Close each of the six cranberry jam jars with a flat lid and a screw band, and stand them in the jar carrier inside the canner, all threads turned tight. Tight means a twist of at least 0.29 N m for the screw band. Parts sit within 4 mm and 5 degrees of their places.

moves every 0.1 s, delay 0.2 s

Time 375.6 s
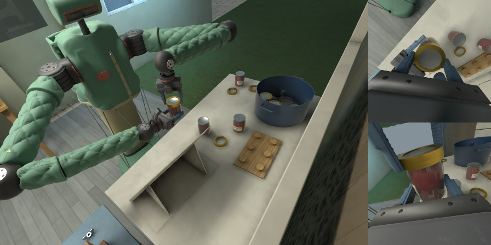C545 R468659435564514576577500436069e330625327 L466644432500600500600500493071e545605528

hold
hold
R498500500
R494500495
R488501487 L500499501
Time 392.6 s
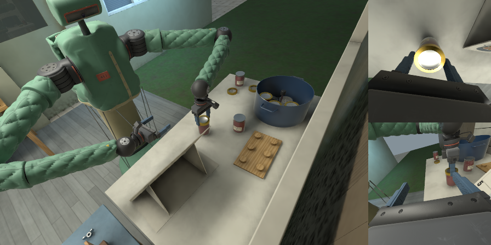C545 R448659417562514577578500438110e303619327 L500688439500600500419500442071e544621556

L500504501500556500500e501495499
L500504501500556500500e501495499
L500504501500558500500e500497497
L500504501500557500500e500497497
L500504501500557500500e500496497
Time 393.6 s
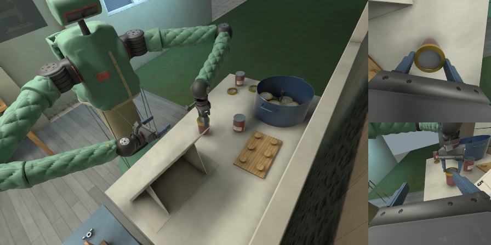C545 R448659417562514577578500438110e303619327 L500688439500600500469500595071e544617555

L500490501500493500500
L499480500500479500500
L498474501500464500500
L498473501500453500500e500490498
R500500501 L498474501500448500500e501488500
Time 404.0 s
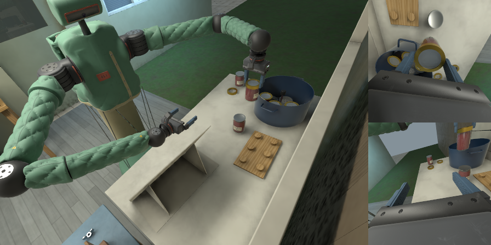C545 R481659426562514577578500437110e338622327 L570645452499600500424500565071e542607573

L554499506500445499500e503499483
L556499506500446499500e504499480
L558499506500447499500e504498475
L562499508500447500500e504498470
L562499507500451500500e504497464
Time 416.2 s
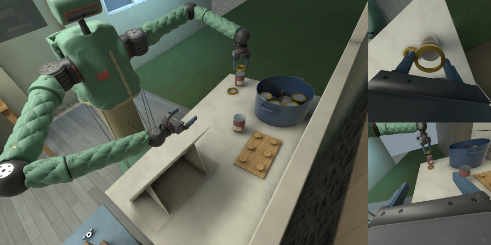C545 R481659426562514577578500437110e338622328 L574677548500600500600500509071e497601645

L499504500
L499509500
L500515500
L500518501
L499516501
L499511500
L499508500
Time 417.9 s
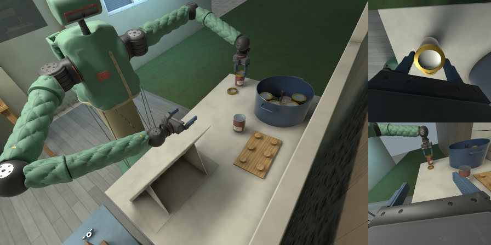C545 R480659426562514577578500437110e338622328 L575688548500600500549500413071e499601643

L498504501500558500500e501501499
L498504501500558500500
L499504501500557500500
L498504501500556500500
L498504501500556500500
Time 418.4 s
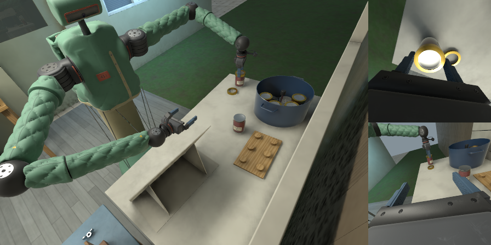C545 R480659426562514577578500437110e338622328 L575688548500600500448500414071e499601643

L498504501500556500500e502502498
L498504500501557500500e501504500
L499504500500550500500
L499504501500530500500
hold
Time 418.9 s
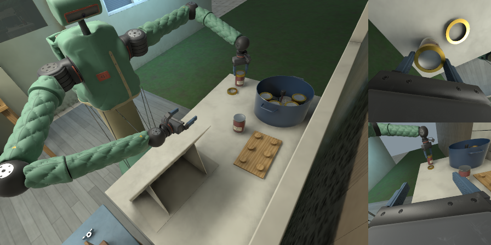C545 R480659426562514577578500437110e338622328 L575688548500600500401500490071e499601643

hold
R504500504 L498496500500499500500
R511500510 L497487498500495500500
R522500518 L495474490500482500500
R531500525 L491465481500468500500
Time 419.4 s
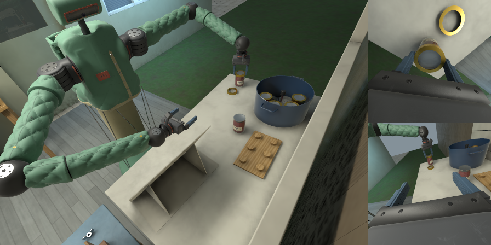C545 R481659426562514577578500437110e339622328 L575688548500600500403500526071e499601643

R537500530 L488466473500459500500
R540500533 L486472468500454500500e513507488
R541501533 L487478468500452500500
R541501533 L488479469500452500500
R540500532e552497520 L488480473500453500500
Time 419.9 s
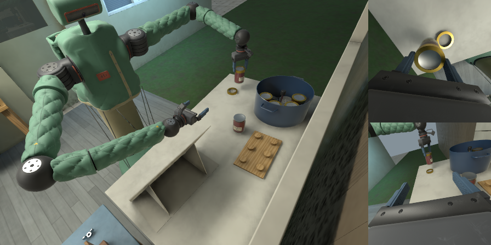C545 R498659441562514577578500438110e360626333 L571674538500600500405500467071e501601641

R541500534e553498523 L487480472500452499500
R540500533 L488482474500452499500
R540500532 L488482473499452500500
R542500533 L488481473499452500500
R541500532 L488482473500453500500
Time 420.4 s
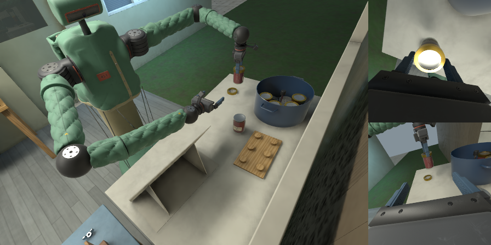C545 R518659457562514578578500438110e386628345 L566665524500600501457501410071e508604634

R540500533 L488481472500452500500
R539500535 L487479469499451500500
R537500535 L486478468499452500500
R533500534 L486478468500455500500
R528500531 L486478468500460500500
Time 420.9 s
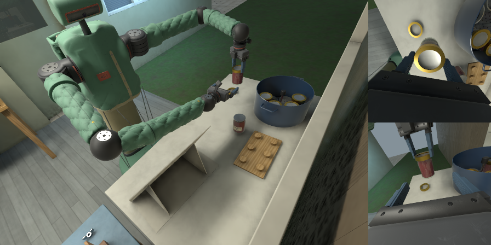C545 R541659476562514577578500438110e409629362 L561655508500600500544500410071e517605625

R520500525499500500482e526494526 L488481472500469499500e517500474
R513499518e519492519 L490485479500479499500
R506499509e509496510 L494490489500489500500
R501500504e504499505 L496496495
Re503498503 L498498499
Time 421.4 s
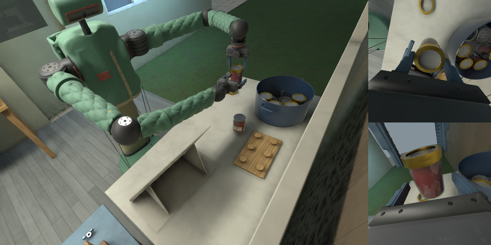C545 R556659493561514578578500438095e423629376 L555644491500600500593500463071e525606612

hold
hold
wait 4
L499499501
hold
hold
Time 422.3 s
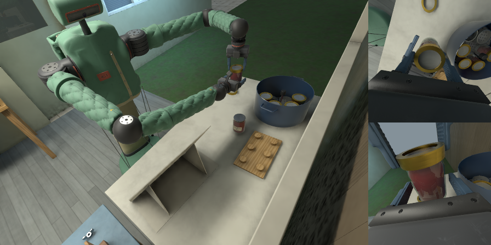C545 R557659494562514577578500438092e423629377 L554643490500600500594500466071e526606611

L498499500
hold
hold
R499500500500500499472
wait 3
L499499500500501499500
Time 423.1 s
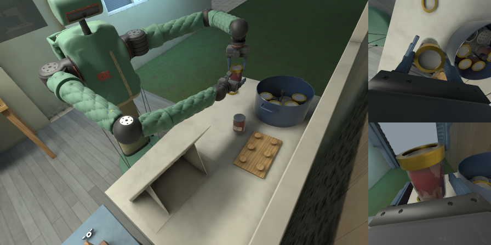C545 R557659494562514577578500438091e423630377 L554643490500600500594500466071e526607611

L499499500499518499500
R498500501500500500495 L499499500499541499500
L499499500499553499500
L499499500500556499500
L499499500500556499500
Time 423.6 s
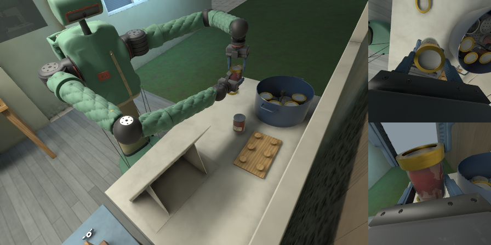C545 R557659494562514577578499437067e423630377 L554644490500600500581500441071e526607612

L499499500500557500500
L499499500499556500500
L499499500499556500500e502499498
L498499500500556499500
L498499499500556499500
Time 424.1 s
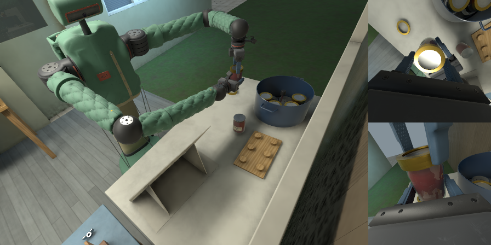C545 R557659494562514577578500437067e423629377 L554644490499600500500500400071e526607612

R498500500 L499499499500557500500
R499499500500500500500 L499499500500556500500
L499499500500556500500e502498499
R498500501 L498499500500556499500
L498499500500556499500
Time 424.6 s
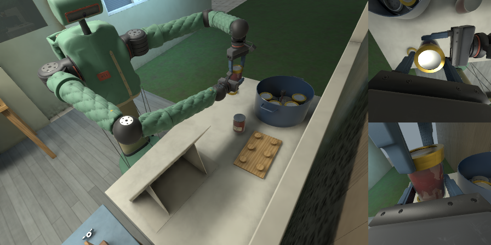C545 R557659494562514577578500437067e423630377 L554644490499600500409499459071e526607611

L499500500500555500500
L499499500500556500500
L499499500500557499500
L499499500500556499500
L499499500500555499500
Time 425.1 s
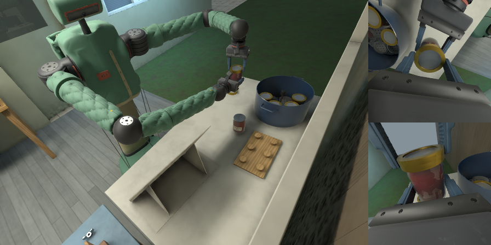C545 R557659494562514577578500437067e423630377 L554644490499600501419499558071e526607611

Re503497502 L499499500500557500500e501497499
L499499500499556500500
L499498500499557500500
L499499500500556499500
L498500500500539499500
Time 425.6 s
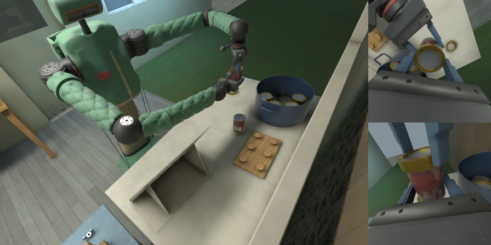C545 R557659494562514577578500437067e423630377 L554644490500600501508499600071e526607611

L498499500
L498499499499505500500
hold
hold
R498499501500498500540
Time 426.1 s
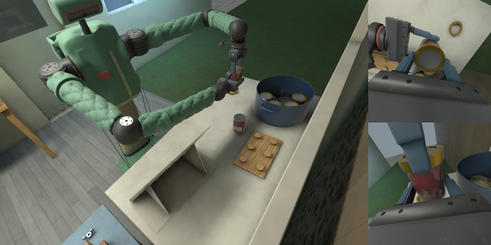C545 R557659494563514576577500436067e423630377 L555644490501600500558499581071e526607612

R498499501500498500540
R498499501500498500540
R499500501500499500537
hold
hold
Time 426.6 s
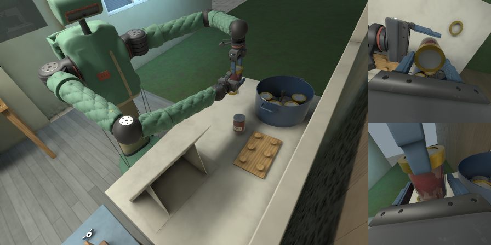C545 R557659494562514577578500437084e423629377 L554644490501600500559500581071e526607612

R498500499
R495500495
R490500490 L499498500
R482500481e486495483 L504498500500495500500
R473500471e477494474 L511499499500488500500
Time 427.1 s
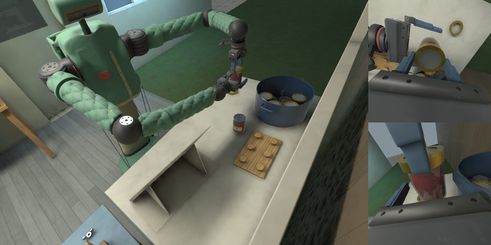C545 R557659493562514577578500437110e423629377 L554645490501600500559500580071e526607612

R464500463e468495467 L521499497500475500500
R457500460e460496463 L529499496500462500500
R452500460e456497463 L533499496500453500500
R451500462e454497465 L533499496500448500500
R450500463e453495467 L532499497500445499500e507499484
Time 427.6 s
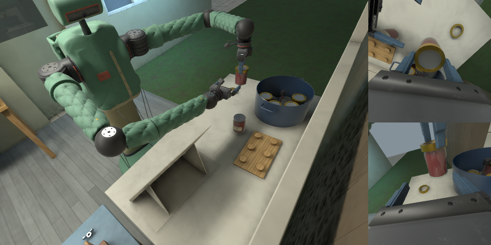C545 R542659477562514577578500437110e408628361 L563645489500600500527500596071e527608609

R450500463e452494470 L530499497501445499500e509499484
R449500463e449493471 L528498496500444500500e508500483
R450500463e449492474 L526499496500445500500e507501483
R450501463e446493476 L526499497500445500500e508502485
R450500463e446492479 L526499497500445500500e507501483
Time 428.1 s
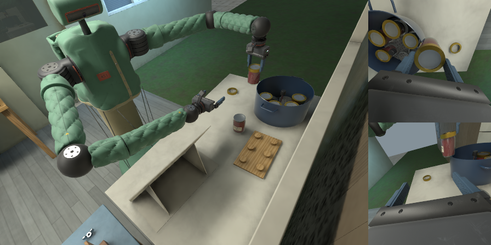C545 R517659456563514577578500437110e381627342 L581645488500600500433500575071e531608602

R451501465e447491482 L525499497500445499500e506501482
R453501465e448491485 L525499497500445499500e506501481
R459500469e455491489 L525499497500445500500e506501481
R468500476e465493493 L525499497500445500500e508501482
R478500484e477494496 L526499496500445500500e508501481
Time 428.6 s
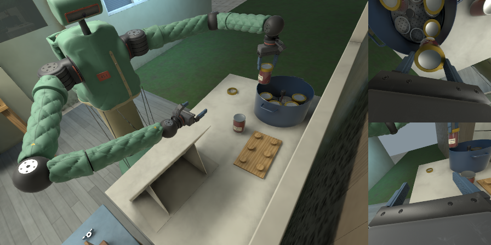C545 R491659435562514577578500437110e351624330 L596645487500600500402500481071e534609595

R485501489e485495497 L527499497500444499500e506501478
R491500495e494496499 L528498496500444499500e507501478
R496501499e500498500 L528499497500445499500e508501477
Re502498500 L530499496499445500500e508501474
L532498496499447500500e509500470
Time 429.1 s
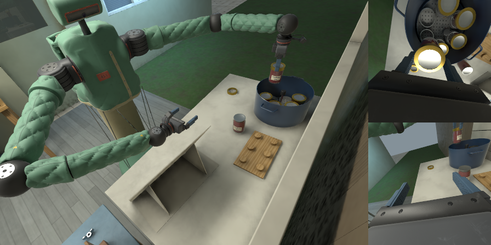C545 R481659427562514577578500437110e338622328 L611645485500600500466500406071e538609587

L532498496500452499500e509499468
L528499496500461499500e507500471
L521498497500473499500e506498475
L515498498500483499500
L507497499500491499500
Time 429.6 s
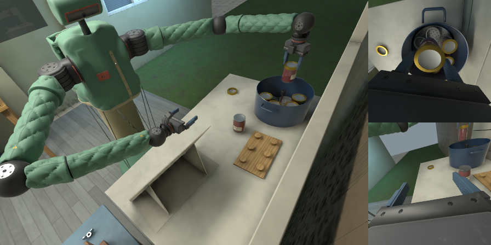C545 R481659427562514577578500437110e338622328 L626646484500600500547500412071e541610574

hold
L498498500500500500500
hold
hold
hold
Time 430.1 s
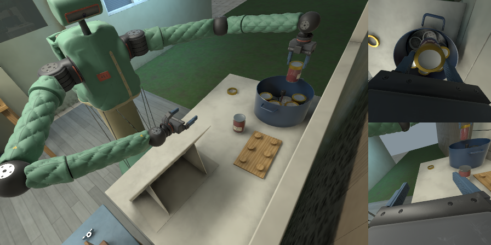C545 R481659427562514577578500437110e338622328 L633646483500600500567500425071e542610571

L499505500
L499513500
L498527500
L498537500
L498546500
L499548500499500500500e500514496
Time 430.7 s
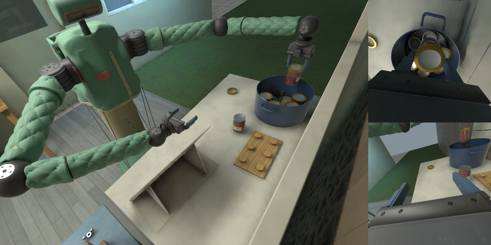C545 R481659427562514577578500437110e338622328 L633650483500600500566500425071e542612571

L499543500e499511497
L498533501e500508496
L498523501
L498512500
L498505500
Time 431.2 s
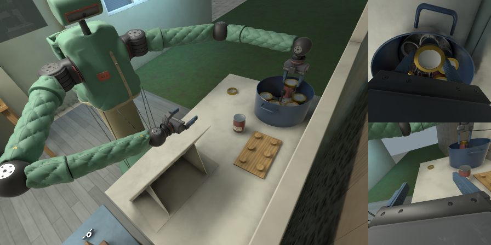C545 R481659427562514577578500437110e338623328 L633674483500600499566499425071e541619572

hold
hold
hold
L499498500
hold
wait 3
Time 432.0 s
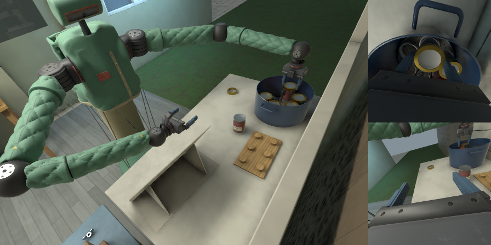C545 R481659427562514577578500437110e338622328 L633680483500600499566499425071e541620571

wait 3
L498499500
L498501500
L498504500
L499506500
L499509500
L499510500
L498509500
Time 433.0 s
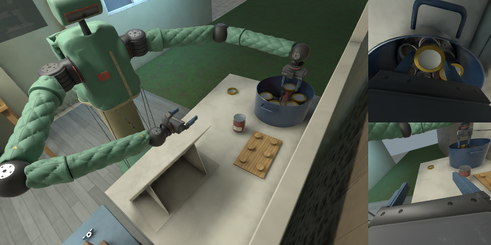C545 R481659427562514577578500437110e338622328 L633683483500600499566499425071e541621571

L498507500
hold
L499500501
hold
hold
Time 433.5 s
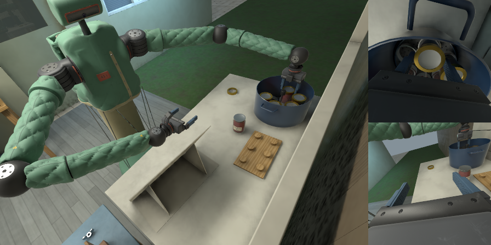C545 R481659427562514577578500437110e338622328 L632686483500600499566499425071e541623571

L499498500
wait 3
L498500500500500500510
L498500500500500500508
hold
hold
L499499501
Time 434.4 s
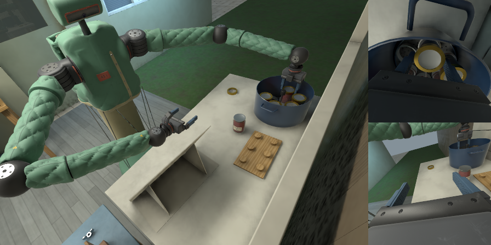C545 R481659427562514577578500437110e338622328 L632686483500600499566499425072e541623571

L499494501
L499487501500500499508
L498474500
L498463500
L495459502
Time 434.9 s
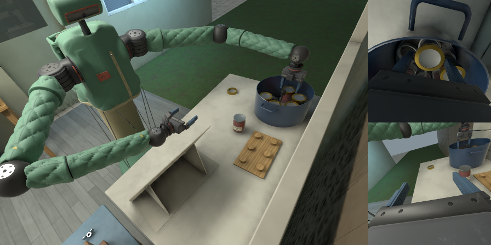C545 R481659427562514577578500437110e338622328 L633684483500600499566499425079e541622571

L491464505
L480476513501501500500e497488518
L468487521501502501500
L456495530500503501500
L448499534500503500500
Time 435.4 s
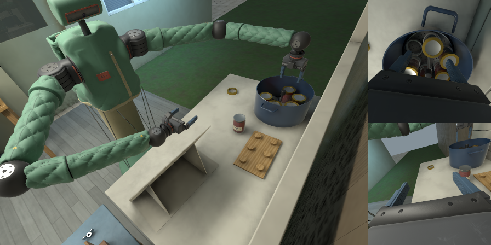C545 R481659427562514577578500437110e339622328 L628667485501600499566499425087e540616577

L446500536500503500500
L445501536500504501500
L445502536500504501500
L447504534500504501500
L449513533500504501500
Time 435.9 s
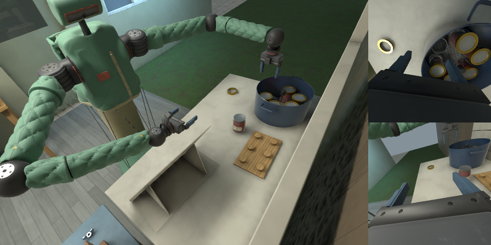C545 R481659427562514577578500437110e338623328 L605665500501600500562499421087e529612605

L453525530500504501500
L455535529500504501500
L458540528500504501500
L459541528500503501500
L461539526500503501500e483492520
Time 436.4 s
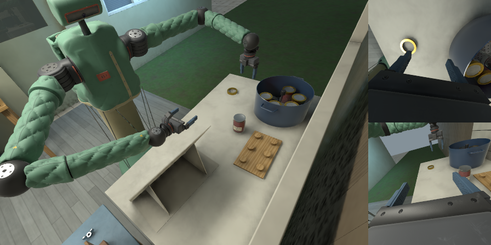C545 R481659427562514577578500437110e339623328 L577675518501600500555499417087e515606627

L469536520e488496513
L479534513500501500500e495499505
L488527506500501500500e500501500
L495517503
L498508501
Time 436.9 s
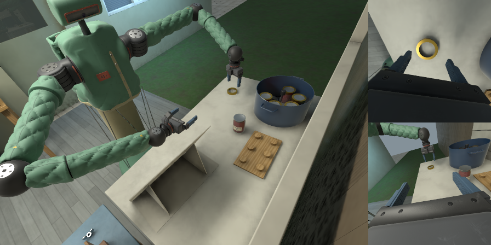C545 R481659427562514577578500437110e339623328 L559695529500600500551500414087e506602636

hold
L499500500
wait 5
L499499499
hold
hold
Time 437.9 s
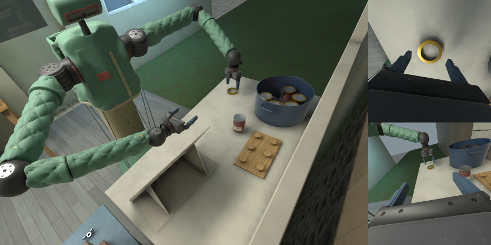C545 R481659427562514577578500437110e339623328 L558700530500600500551500414087e507602636

hold
L499506500
L499513500
L499520500
L499523500
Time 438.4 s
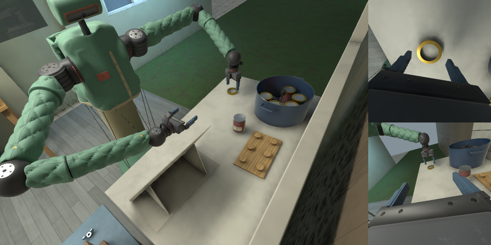C545 R481659427562514577578500437110e339623328 L558701529500600500551500414087e507602636

L499520500
L499513500
L499506500500500500500
hold
hold
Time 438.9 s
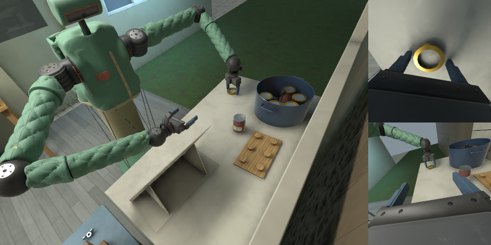C545 R481659427562514577578500437110e339623328 L558710529500600500551500414087e509604633

L499500500500500500474
hold
hold
hold
hold
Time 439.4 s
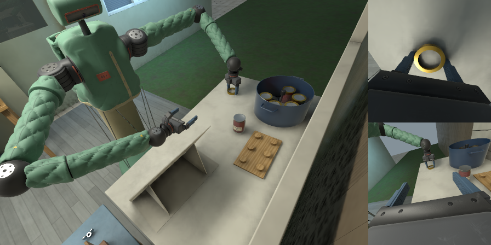C545 R481659427562514577578500437110e339623328 L558711529500600500551500414071e510604633

hold
L498493499
L498485497
L498478490500498500500
L496475479500496500500
L494476462500495500500
L493479449500493500500
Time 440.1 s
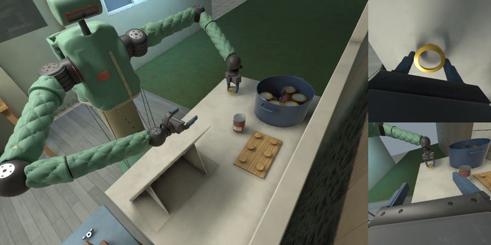C545 R481659427562514577578500437110e339623328 L558705527500600500552500415071e509604633

L493481443501491500500
L492481441500490500500
L491481439500490500500e529516454
L491480439500489499500
L492480438500489499500
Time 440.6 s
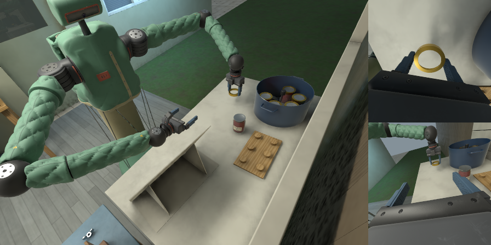C545 R481659427562514577578500437110e339623328 L556694501499600501563501423071e521612619

L492481440499489500500
L492482441499489500500
L491482441500490499500
L491485442500491499500e518505441
L492488444500492500500
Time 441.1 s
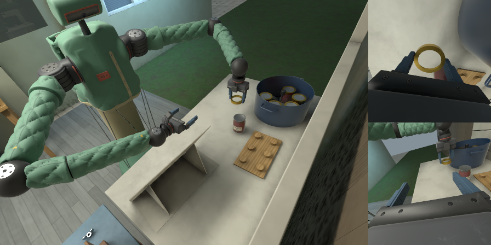C545 R481659427562514577578500437110e339622328 L553684469499600500578500437071e535619593

L493491450499494500500
L494494461499496500500
L495497474500497499500
L497498484
L498499493
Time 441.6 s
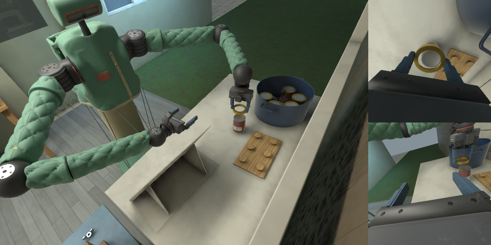C545 R481659427562514577578500437110e339622328 L551678441499600500585501448071e542622567

hold
hold
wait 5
L499500501
hold
hold
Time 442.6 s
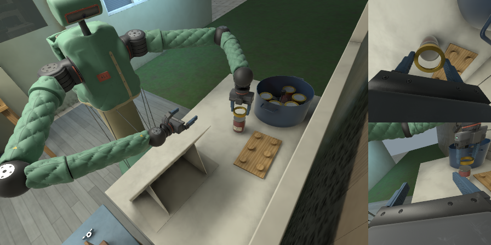C545 R481659427562514577578500437110e339623328 L550677437500600500586500449071e543623562

L498500500
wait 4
L499504500
L499509500
L498515500499500500500
L498519500
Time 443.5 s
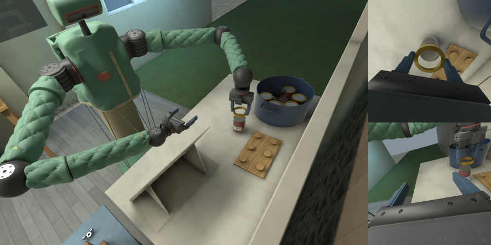C545 R481659427562514577578500437110e339622328 L550678437500600500586500449071e543623563

L499516500
L499510500
L499508500
L499508500500504500500
L499507500500523500500e501497495
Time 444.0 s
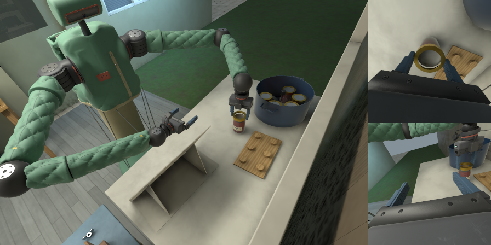C545 R481659427562514577578500437110e339622328 L550686437500600500586500449071e542626563

L499505500500544500500
L499504501500554500500
L499504501500555500500
L499504501500555500500e501496495
L499504501500557500500e501495496
